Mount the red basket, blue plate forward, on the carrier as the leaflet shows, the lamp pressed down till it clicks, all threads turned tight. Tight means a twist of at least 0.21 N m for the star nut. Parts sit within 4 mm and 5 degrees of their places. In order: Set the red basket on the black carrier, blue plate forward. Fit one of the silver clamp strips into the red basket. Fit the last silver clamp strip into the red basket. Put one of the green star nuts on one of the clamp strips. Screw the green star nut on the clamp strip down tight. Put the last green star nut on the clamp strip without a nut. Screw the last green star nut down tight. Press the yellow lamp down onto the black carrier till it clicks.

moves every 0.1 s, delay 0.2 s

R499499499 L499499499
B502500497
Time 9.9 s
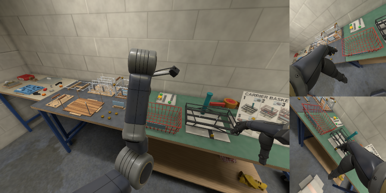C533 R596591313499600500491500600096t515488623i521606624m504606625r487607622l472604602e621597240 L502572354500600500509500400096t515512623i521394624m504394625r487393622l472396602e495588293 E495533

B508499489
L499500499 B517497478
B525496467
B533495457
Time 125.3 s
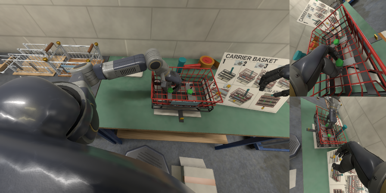C558 R622586313500600500426500567030t515524624i521570625m504569625r487570622l473572609e628570232 L539626342498600500401498488031t516477624i524431625m506430625r490457557l478459551e438589334 E528558

L500500501500507499500i500499500l500501503
L500499513500504500500r500500503l500500502
L499499524r500500502
L489500518m501500500r500500502l501500502
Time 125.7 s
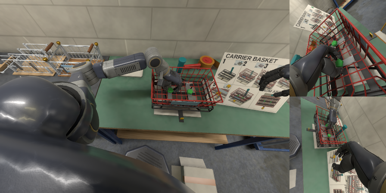C558 R622586313500600500426500567030t515524624i521570625m504569625r487570622l473572609e628570232 L539626344499600500400499499033t515478624i524429625m506429625r490459563l478460556e438588335 E528558

L479500501
L483500470l500500502e483505490
L497499448r500501501e493505494
L519501453i501512499e517502506
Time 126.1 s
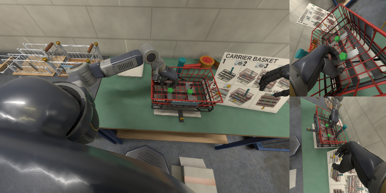C558 R622586312500600500426500567030t515524624i521570625m504569625r487570622l473572609e628570231 L534626345500600501400500497039t515478624i522418626m507429625r490459565l479460558e433589332 E528558

L533501481i500509499m501511498e535498515
L526499524i500502500l501501501e529494513
L506500551i500499500m500501500e511492507
L479500542e485498496
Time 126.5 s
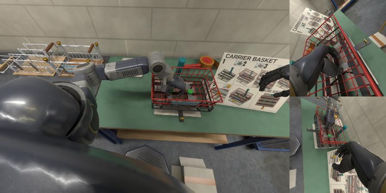C558 R622586313500600500426500567030t515524624i521570625m504569625r487570622l473572609e628570233 L544626339499600500400499499033t520479624i524430625m506429625r490460566l478461559e443589337 E528558

L461500521t483495500e467504487
L471501477t489492499e472508486
L493500449t497498500e489508492
L518500452t499499500i501511499e516503505
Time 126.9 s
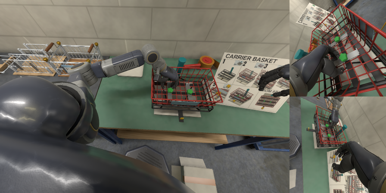C558 R622586313500600500426500567030t515524624i521570625m504569625r487570622l473572609e628570231 L534626345500600501400500497039t516478624i522419626m506429625r490460566l479461560e433589331 E528558

L532500478i501511499e534498514
L526499523500501500500t501500500i500502500e528493513
L506500551
L479500543
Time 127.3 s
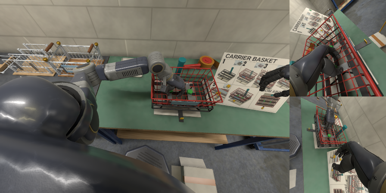C558 R622586313500600500426500567030t515524624i521570625m504569625r487570622l473572609e628570233 L544627339499600500400499499033t519478624i524430625m506429625r490460566l479461560e442589337 E528558

L461500522t485496500
L471501477t488492499e472506486
L492499449t497498500e488505492
L518500452i501510499e516502506
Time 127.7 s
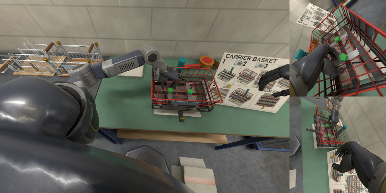C558 R622587313500600500426500567030t515524624i521570625m504569625r487570622l473572609e628570231 L535627345501600501400501498039t517478624i521420626m506429625r490460566l479461560e433590331 E528558

L533500478i501511499
L526499523t501500500i501502500
L506501551i501500500
L478501543i500498500
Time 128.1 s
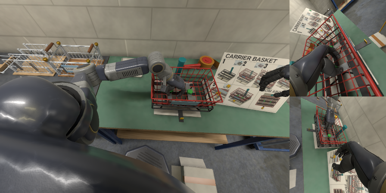C558 R622586313500600500426500567030t515524624i521570625m504569625r487570622l473572609e628570233 L545626339499600500400499499033t519478625i524430625m506429625r490460566l479461560e443589337 E528558

L460500522t485496500e467501488
L471500479t486492499e471504487
L493500449t496498500e489508491
L518500451t498500500i501510499e516504504
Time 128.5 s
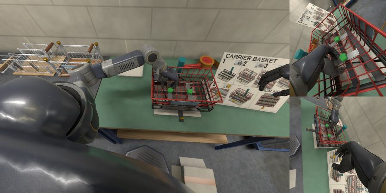C558 R622586313500600500426500567030t515524624i521570625m504569625r487570622l473572609e628570231 L534626345501600501400501498039t517478624i522419626m506429625r490460566l479461560e433590331 E528558

L532500478i500511499e534497514
L526499523i500503500e529493514
L506501551i500500501e512492508
L479500543
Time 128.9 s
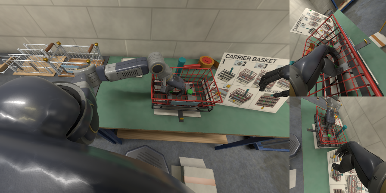C558 R622586313500600500426500567030t515524624i521570625m504569625r487570622l473572609e628570233 L544627339499600500400499499034t519479625i524430625m506429625r490460566l479461560e443590337 E528558

L461500522t485495501i500499500
L471501477t488492499
L492499448t497497500e489507491
L518500452t498499500i501510499e515501506
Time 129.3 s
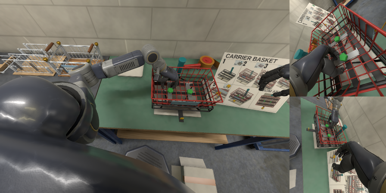C558 R622586313500600500426500567030t515524624i521570625m504569625r487570622l473572609e628570231 L535627345501600501400501498039t517478625i522419626m506429625r490460566l479461560e434591330 E528558

L533500479i500511499m501510498
L526499523i500502500m500503499
L509500551
L499500543
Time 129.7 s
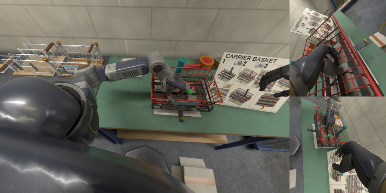C558 R622586313500600500426500567030t515524624i521570625m504569625r487570622l473572609e628570233 L545627339499600500400499499033t520478625i523430625m506429625r490460566l479461560e443590337 E528558

Lt483497500
L500500514t476486499i500499500
Lt490489498
L496499497t498497500
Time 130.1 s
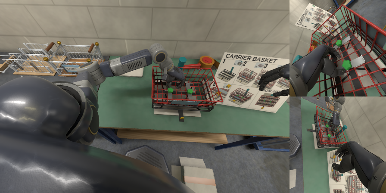C558 R622586313500600500426500567030t515524624i521570625m504569625r487570622l473572609e629570232 L545627349499600500400499499035t516480625i523429625m506429625r490460566l479461560e445589336 E528558

L478498496t502500500e480501493
L462499493501501499500t503502501e468503487
L471500471e472508485
L493501450t501501500e491509491
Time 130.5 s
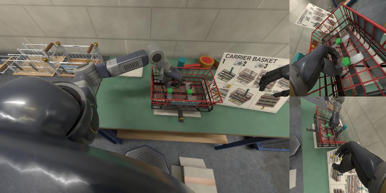C558 R622586313500600500426500567030t515524624i521570625m504569625r487570622l473572609e628570232 L536627348500600501400500500033t514477624i523429625m506429625r490460566l479461560e435590333 E528558

L519502456i501512499e517504505
L534501483i500508499m501510499e535497515
L527499524i500502500m500503500e529492515
L506500550i501500500e512492508
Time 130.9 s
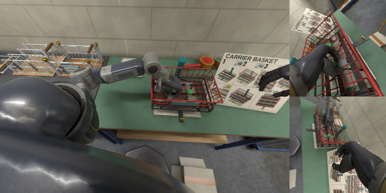C558 R622586313500600500426500567030t515524624i521570625m504569625r487570622l473572609e628570232 L543627335500600501400500500033t515478624i523429625m506428625r490460566l479461560e440592334 E528558

L479500543e487498497
L460500523t482497501i500499500m500499500e468504487
L471501480t486491499e473508485
L493500449t496497500
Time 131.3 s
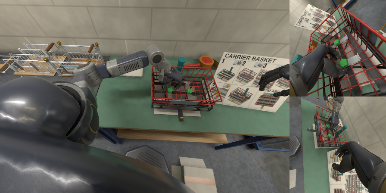C558 R622586313500600500426500567030t515524624i521570625m504569625r487570622l473572609e628570233 L537627349500600501400500499035t518480625i524429625m506429625r490460566l479461560e436591333 E528558

L518500453t499499500i501510499
L533500480i500509499m501509498
L526499523i500502500m501504499
L506500551m501501500e511490509
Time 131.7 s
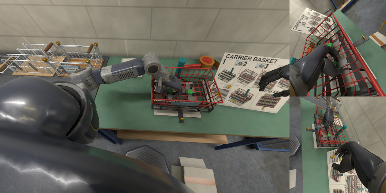C558 R622586313500600500426500567030t515524624i521570625m504569625r487570622l473572609e628570232 L543627335500600501400500500033t515477624i523429625m506428625r490460566l479461560e441593334 E528558

L479500543i500499500e486494499
L460500522t483498500
L470501480t485493499
L491500450t496498499
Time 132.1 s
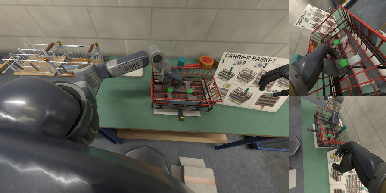C558 R622586313500600500426500567030t515524624i521570625m504569625r487570622l473572609e628570233 L537627349500600501400500499035t518479625i523429625m507429625r490460566l479461560e436591333 E528558

L509500458t499499500i501509499
L516500486t501500500i501510499e517496510
L511499510i501502500m500504499
L503500519499497500500
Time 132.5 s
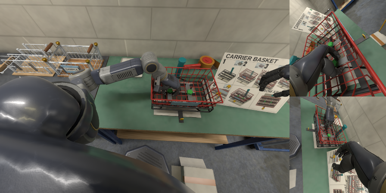C558 R622586312500600500426500567030t515524624i521570625m504569625r487570622l473572609e628570232 L539627337500600501400500500034t514477624i523429625m507428625r490460566l479461560e437593332 E528558

L499501513499481500500i500499500
L498501504500463500500
L499499498501455500500
L500498497501455499500
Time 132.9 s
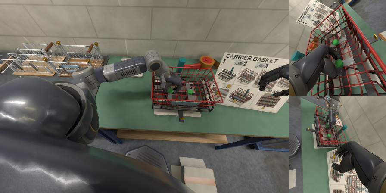C558 R622586313500600500426500567030t515524624i521570625m504569625r487570622l473572609e628570232 L539628342500600500404499471033t515478624i524429625m506429625r490460566l479461560e438594331 E528558

L500499498501470499500
hold
L499500500500498500500
hold
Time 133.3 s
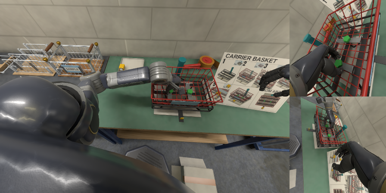C558 R622586313500600500426500567030t515524624i521570625m504569625r487570622l473572609e628570232 L540627342500600501426501433033t515478624i524429625m506429625r490460566l479461560e444598331 E528558

hold
hold
hold
hold
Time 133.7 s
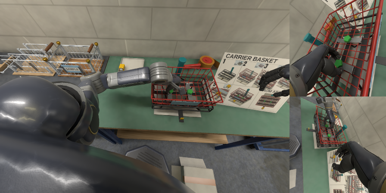C558 R622586313500600500426500567030t515524624i521570625m504569625r487570622l473572609e628570232 L540627342501600500426501433033t515478624i524429625m506429625r490460566l479461560e444599331 E528558

L499500499
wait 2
L497499500500495500500t500497500i500502500m500503500
L496499500500491501500t500489500i500511500m500511500
L498499500500493500500t500489500m500512500
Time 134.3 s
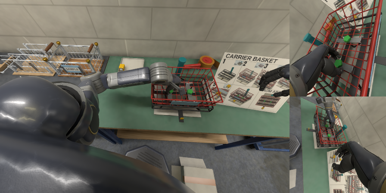C558 R622586313500600500426500567030t515524624i521570625m504569625r487570622l473572609e628570232 L539627342500600500428501430032t515477624i524429625m506430625r490460566l479461560e444599331 E528558

Li500511500m499500500
Lt502485495i499504498m499507496r500499499l500500499
Lt504470488i497510495m499514492r500500497l500500497
Lt505465484i497514493m500518491l501500497
